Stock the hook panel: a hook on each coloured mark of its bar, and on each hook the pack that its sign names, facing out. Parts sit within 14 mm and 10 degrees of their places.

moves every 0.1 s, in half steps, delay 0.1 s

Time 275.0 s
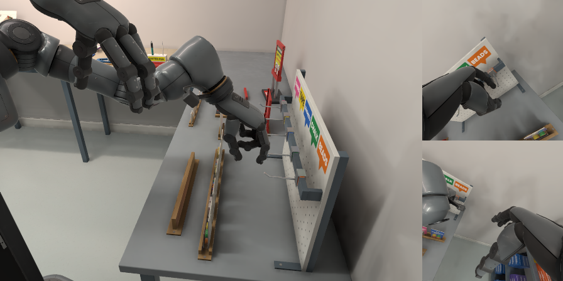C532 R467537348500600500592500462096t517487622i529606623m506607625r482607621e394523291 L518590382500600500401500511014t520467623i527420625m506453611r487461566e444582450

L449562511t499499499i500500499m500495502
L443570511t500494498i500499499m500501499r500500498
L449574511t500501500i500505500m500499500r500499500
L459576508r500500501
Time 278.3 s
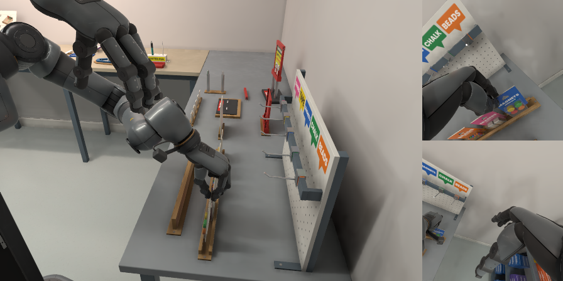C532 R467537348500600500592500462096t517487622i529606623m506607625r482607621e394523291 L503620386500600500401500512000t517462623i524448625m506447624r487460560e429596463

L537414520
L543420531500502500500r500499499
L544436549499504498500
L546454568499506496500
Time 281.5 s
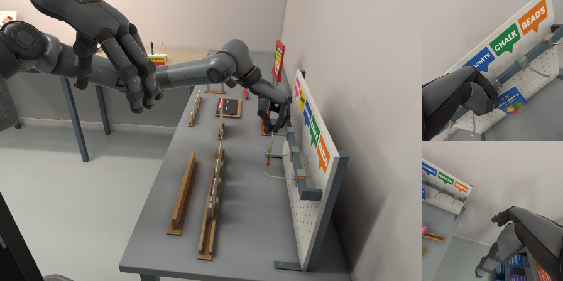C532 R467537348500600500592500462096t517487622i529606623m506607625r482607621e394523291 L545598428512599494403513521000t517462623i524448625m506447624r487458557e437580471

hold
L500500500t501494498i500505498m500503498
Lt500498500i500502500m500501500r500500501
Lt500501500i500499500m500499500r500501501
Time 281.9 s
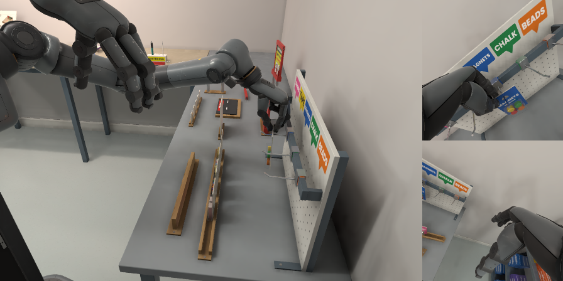C532 R467537348500600500592500462096t517487622i529606623m506607625r482607621e394523291 L545598428512599494403513521000t517462623i524448625m506448623r486457556e437580471

Lt500501500i500499500m500498501
Lt500501500i500498500m500497500
Lt500502500i500497500m500497500
Lt500503500i500497500m500497500
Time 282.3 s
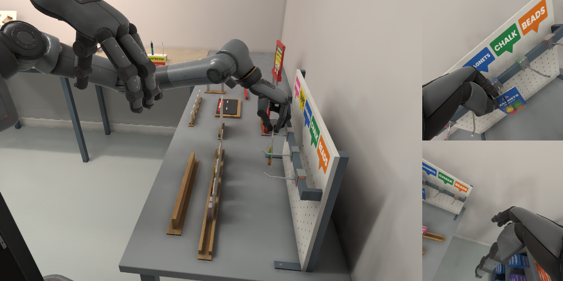C532 R467537348500600500592500462096t517487622i529606623m506607625r482607621e394523291 L545598428512599494403513521002t517464623i524446625m506446624r487458557e437580471

Lt500502500i501494500m500496500r500501503
Lt501500500r500501505
Lt500499500r500502506
L500498500t500499500m500499501r500501506
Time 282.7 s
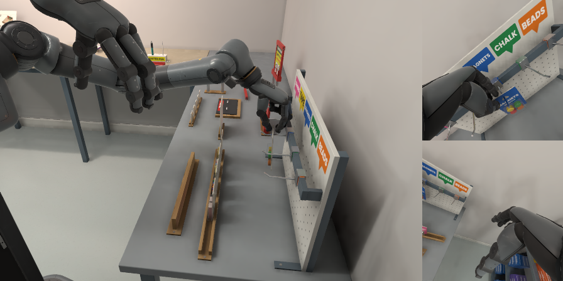C532 R467537348500600500592500462096t517487622i529606623m506607625r482607621e394523291 L545598428512599494403513521009t517466623i525441625m506441624r487459560e437580471

L500486500t500501500
L498474501t500501500
L492464500r500500501
L485460500501498502500
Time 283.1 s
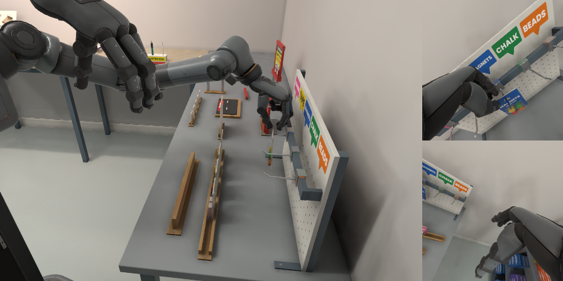C532 R467537348500600500592500462096t517487622i529606623m506607625r482607621e394523291 L545595428512599494403513521010t517466623i525440625m506440625r487460566e437579471

L470472503502496506500
L451488504503494510500
L433502506506490513500
L421512507507490515500
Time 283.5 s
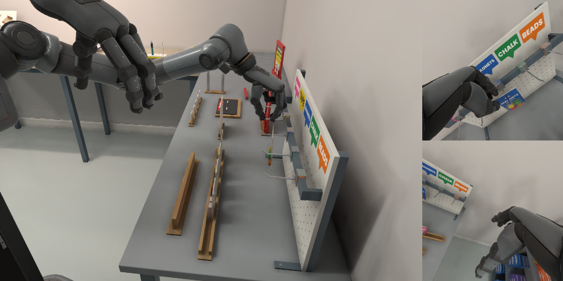C532 R467537348500600500592500462096t517487622i529606623m506607625r482607621e394523291 L538589428508600495402509518010t517467623i525440625m506440625r487460566e436578474

L419532510505492511500
L423550509504494507500
L429566507e445528538
L437574505
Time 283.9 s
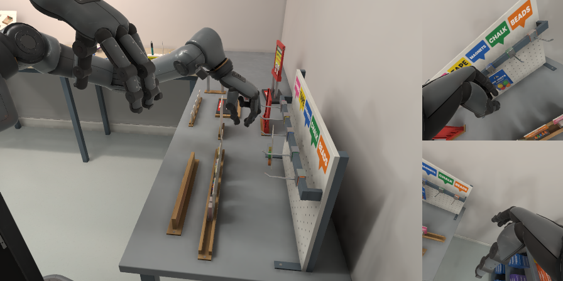C532 R467537348500600500592500462096t517487622i529606623m506607625r482607621e394523291 L521595430502600499401502512010t517467623i525440625m506440625r487460566e427583481

L447578506
L459580504
L475578501
L487572500
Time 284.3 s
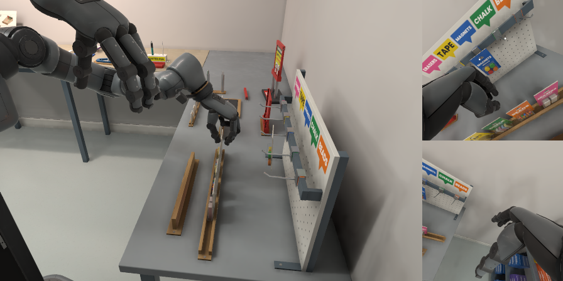C532 R467537348500600500592500462096t517487622i529606623m506607625r482607621e394523291 L509612431501600499401501512010t517467623i525440625m506440625r487460566e415590487

L496554499
L498536501
L498516501
L500504500
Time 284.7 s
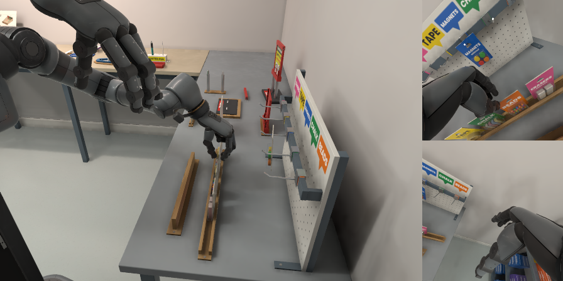C532 R467537348500600500592500462096t517487622i529606623m506607625r482607621e394523291 L507625431500600500401501512010t517467623i525440625m506440625r487460566e410594486

hold
hold
L498516501501500502500t500498500i500504500m500503500
L497532503t500496500i499506500m500505500
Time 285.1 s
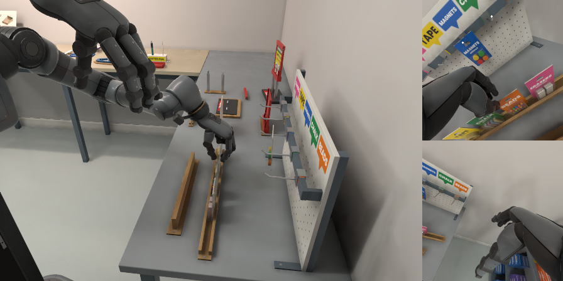C532 R467537348500600500592500462096t517487622i529606623m506607625r482607621e394523291 L507626431500600500401501512010t517467623i525440625m506440625r487460566e410594486

L497526503t500496500i499507499m500506499
Lt500496500i499506499m500506499
Lt500496500m500504500
Lt500498500i500501500m500499500
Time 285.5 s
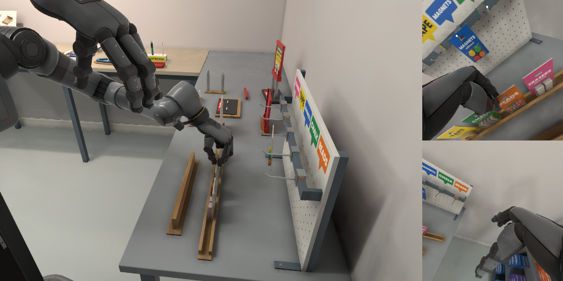C532 R467537348500600500592500462096t517487622i529606623m506607625r482607621e394523291 L507630431500600500401500512000t517463624i524447625m506447624r487460566e409595486

Lt501494498i500502499m500501499r500499499
Lt501491496i500504498m500503497r500500497
Li500505498m500504498
L500498500t501491497i499506498m500505498r500500497
L499486498r500500497
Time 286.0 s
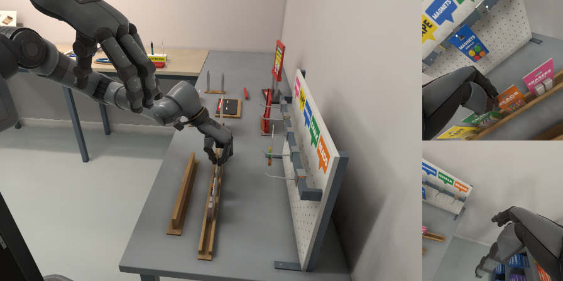C532 R467537348500600500592500462096t517487622i529606623m506607625r482607621e394523291 L507630431500600500401500512000t517461623i524447624m506447624r487460564e409595486

L499470498r500500497
L501452498r500500497
L507434496
L518420490r500499497
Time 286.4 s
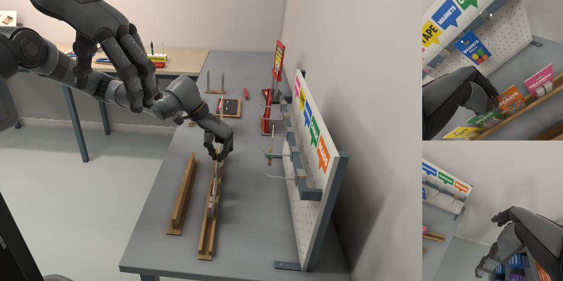C532 R467537348500600500592500462096t517487622i529606623m506607625r482607621e394523291 L507624431500600500401500512000t517462623i524447625m506448624r487460560e410594486

L528416481
L533414471
L534418460500502500500r500499499
L533434442499504498500
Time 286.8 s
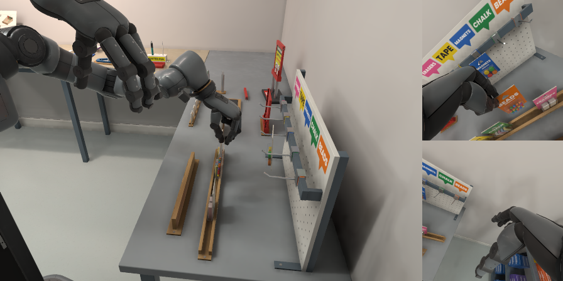C532 R467537348500600500592500462096t517487622i529606623m506607625r482607621e394523291 L513606427500600500401500512000t517462623i524447625m506448624r487459557e421588483

L527452425499504496500
L524470413498506494500
L520484406498508494500
L519490404496506495500
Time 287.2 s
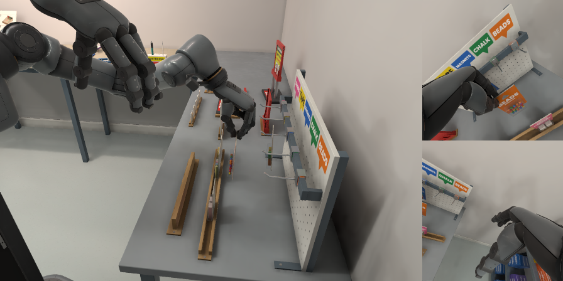C532 R467537348500600500592500462096t517487622i529606623m506607625r482607621e394523291 L519595412502600499401502515000t517462623i524447625m506448624r487458557e433584473

L518492407496506495500
L516492414499506496500
L513492425499506496500
L508494445
